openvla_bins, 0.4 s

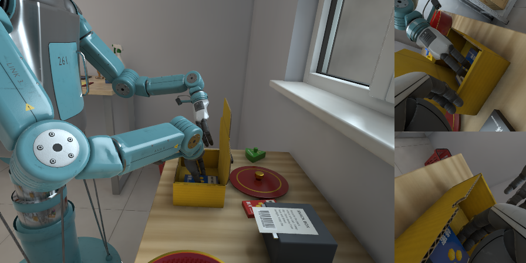R 8 146 727, 27 90 35, 2 -37 93, 51, tips 15 15 124, 21 81 125, 4 81 125. L 38 24 874, 33 89 32, 1 -34 94, 76, tips 15 -1 124, 21 -92 125, 4 -92 125. Base. Camera 1134, 4 -93 -35

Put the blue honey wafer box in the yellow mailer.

128 128 128 128 128 128 149 128 121 128 128 133 128 128 132 128 128 128 128 128 128 128 201 128 128 128 128 128 128 128 128 128 128 128 128
